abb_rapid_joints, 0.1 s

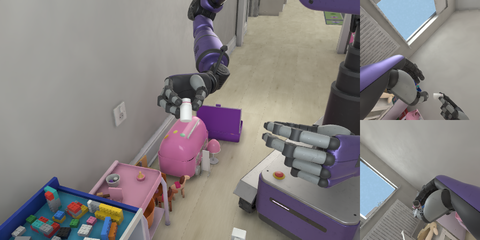R joints -7 58 -37 125 95 45 25, 604 -311 659, 66 75 -1, 75 -66 9, 26, tips 26 55 217, 42 107 219, 11 107 219, -17 75 98, -39 74 89. L joints -2 23 -38 116 18 10 68, 544 -36 656, 22 -97 2, -93 -22 -29, 50, tips 26 -44 218, 42 -120 220, 11 -120 219, -18 -70 116, -38 -69 104. Torso joints 245. Camera 1165 252 1078, -59 -62 -51, -71 70 -4
T_ROB_R: MoveAbsJ [-7.2,57.6,-36.8,125.1,94.6,44.5,24.8], vmax, fine, tool0;
T_ROB_R: g_MoveTo 25.5;
T_ROB_R: Set_thumb [26.4,55.3,217.5];
T_ROB_R: Set_index [41.8,106.7,219.3];
T_ROB_R: Set_middle [11.0,107.4,218.9];
T_ROB_R: Set_ring [-17.5,75.2,97.9];
T_ROB_R: Set_little [-38.7,73.7,89.1];
T_ROB_L: MoveAbsJ [-1.9,23.5,-37.8,115.7,18.4,10.3,68.0], vmax, fine, tool0;
T_ROB_L: g_MoveTo 50.1;
T_ROB_L: Set_thumb [26.1,-43.9,217.6];
T_ROB_L: Set_index [41.6,-120.2,219.6];
T_ROB_L: Set_middle [11.5,-120.0,218.9];
T_ROB_L: Set_ring [-17.9,-70.4,115.6];
T_ROB_L: Set_little [-37.6,-68.7,104.0];
Set_torso [244.8];

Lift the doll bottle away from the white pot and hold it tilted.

T_ROB_R: MoveAbsJ [-6.8,59.5,-37.0,125.8,93.3,40.8,34.3], vmax, fine, tool0;
T_ROB_R: g_MoveTo 10.9;
T_ROB_R: Set_thumb [27.4,71.6,213.1];
T_ROB_R: Set_index [39.7,98.6,217.4];
T_ROB_R: Set_middle [10.6,100.4,216.7];
T_ROB_R: Set_ring [-17.7,75.7,97.4];
T_ROB_R: Set_little [-37.7,72.8,89.2];
T_ROB_L: MoveAbsJ [3.2,23.4,-42.2,108.5,17.1,22.8,68.7], vmax, fine, tool0;
T_ROB_L: g_MoveTo 50.3;
T_ROB_L: Set_thumb [26.0,-43.4,217.6];
T_ROB_L: Set_index [41.6,-119.9,219.6];
T_ROB_L: Set_ring [-18.0,-70.6,115.8];
T_ROB_L: Set_little [-37.1,-68.7,104.0];
Set_torso [243.8];
